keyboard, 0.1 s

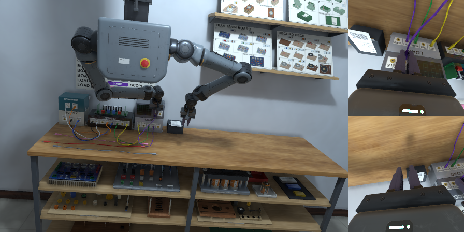R 147 588 1615, -3 91 42, -100 0 -6, 20. L -68 592 1735, -3 91 42, -100 -1 -6, 10. Base. Camera 1549, 4 32 95, 99 -11 0

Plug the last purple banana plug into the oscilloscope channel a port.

L> w5 x10
